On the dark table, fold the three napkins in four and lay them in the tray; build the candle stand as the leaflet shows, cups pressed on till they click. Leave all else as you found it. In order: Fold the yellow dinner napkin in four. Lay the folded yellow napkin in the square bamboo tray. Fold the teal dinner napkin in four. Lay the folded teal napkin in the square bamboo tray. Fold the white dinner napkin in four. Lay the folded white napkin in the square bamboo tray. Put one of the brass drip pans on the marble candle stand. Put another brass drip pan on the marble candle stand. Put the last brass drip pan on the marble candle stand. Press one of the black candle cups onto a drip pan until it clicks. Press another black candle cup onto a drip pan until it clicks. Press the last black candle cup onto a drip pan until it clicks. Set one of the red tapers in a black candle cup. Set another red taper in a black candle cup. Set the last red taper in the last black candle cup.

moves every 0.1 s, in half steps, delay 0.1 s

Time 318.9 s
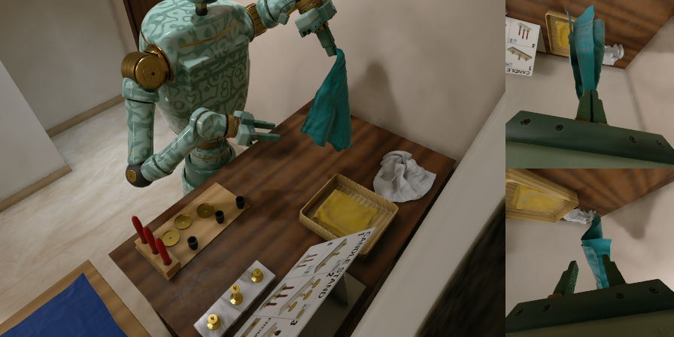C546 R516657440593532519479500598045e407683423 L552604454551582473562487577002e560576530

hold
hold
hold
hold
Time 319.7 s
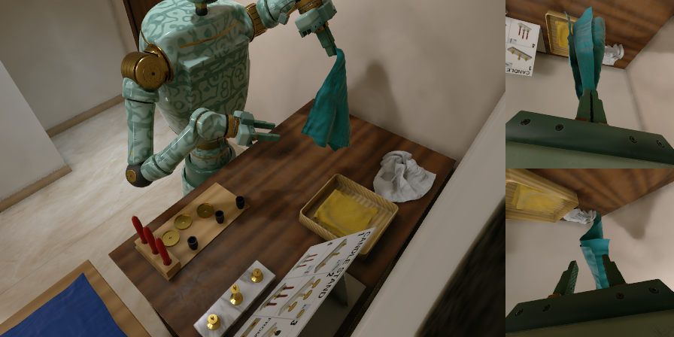C546 R516657440593532519479500598045e407683423 L552604454551582473562487577002e560576530

R507498505500500500497e508504512
R517500506500500500493e519506512 Le503504497
R531502510
R541502512500500500495
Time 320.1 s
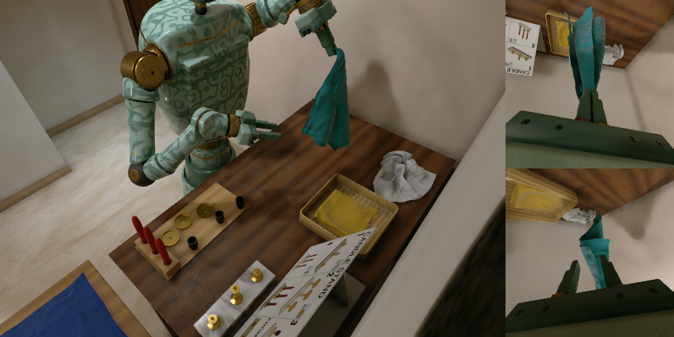C546 R517657440593532519479500598038e409684424 L552604454551582473562487577002e560576530

R546502512
R548504514500500500496
R550506514
R549508512
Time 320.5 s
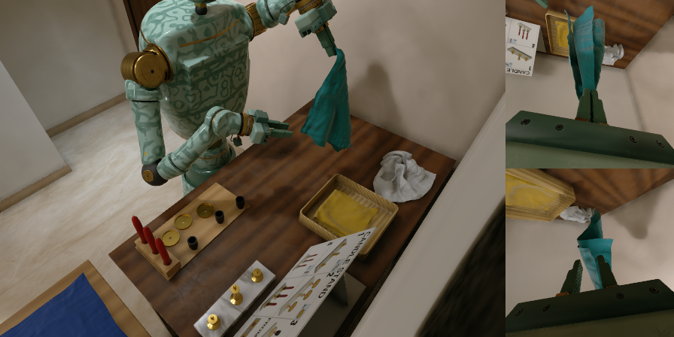C546 R527658443593532520479500598029e420686426 L552604454551582473562487577002e560576529

R546512512e541508525
R542512510500500500497
R531510507
R520506504
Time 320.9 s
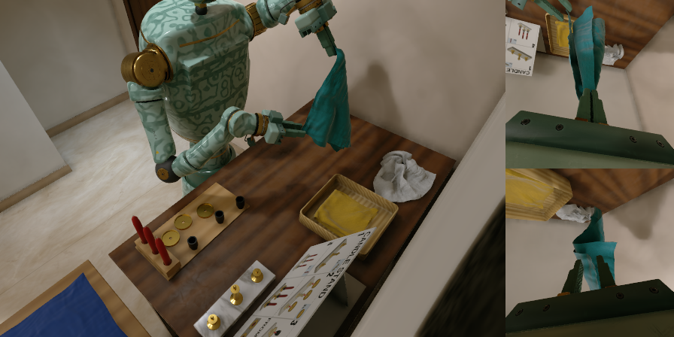C546 R538660445593532520479500598026e429687431 L552604454551582473562487577002e560576529

hold
R501500501
hold
hold
hold
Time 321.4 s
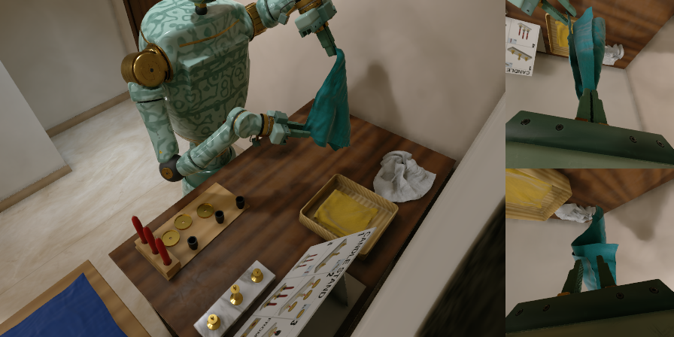C546 R541661446593532520479501598026e431687431 L552604454551582473562487577002e560576529

R499500501500500500486
hold
hold
R500498500
R500498500500500500494
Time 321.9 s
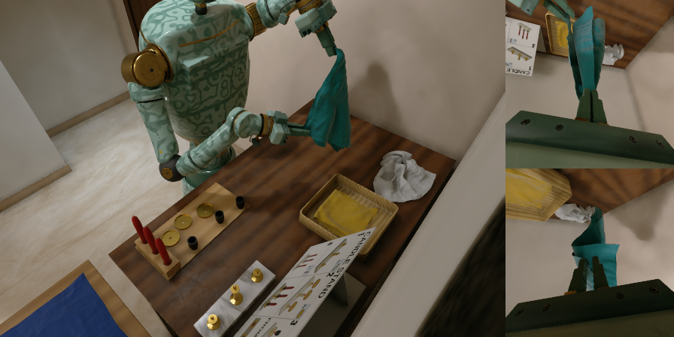C546 R540661446593532520479501598012e431687432 L552604454551582473562487577002e560576529

R500498500500500500488
hold
hold
hold
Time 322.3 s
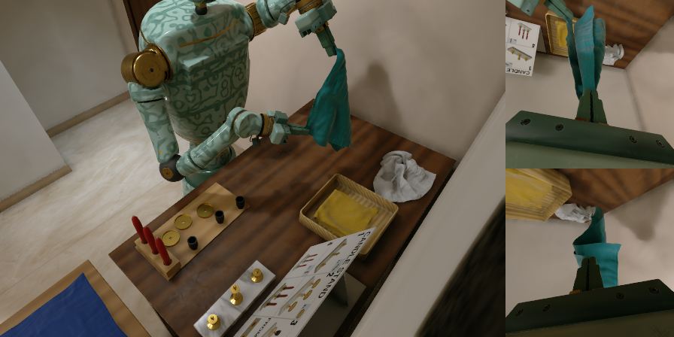C546 R541661446593532520479501598002e431687431 L552604454551582473562487577002e560576529

hold
hold
hold
hold
